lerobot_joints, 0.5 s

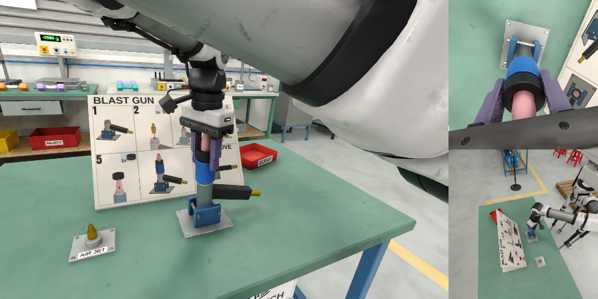R joints -71 111 92 125 74 76 -162, 628 46 163, 1 -1 -100, 94 34 0, 45. Torso joints 652. Base. Camera 218 242 373, 80 -47 -37, -49 -87 6
{"j1.pos": -70.9, "j2.pos": 110.8, "j3.pos": 91.7, "j4.pos": 125.4, "j5.pos": 73.7, "j6.pos": 76.2, "j7.pos": -162.3, "grip.pos": 41, "t1.pos": 651.8, "forward.pos": 0.0, "left.pos": 0.0, "turn_left.pos": 0.0}

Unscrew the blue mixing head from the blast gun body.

{"j1.pos": -71.0, "j2.pos": 111.0, "j3.pos": 91.3, "j4.pos": 125.3, "j5.pos": 73.2, "j6.pos": 76.4, "j7.pos": -162.6, "grip.pos": 53, "t1.pos": 652.0, "forward.pos": 0.1, "left.pos": 0.0, "turn_left.pos": 0.0}
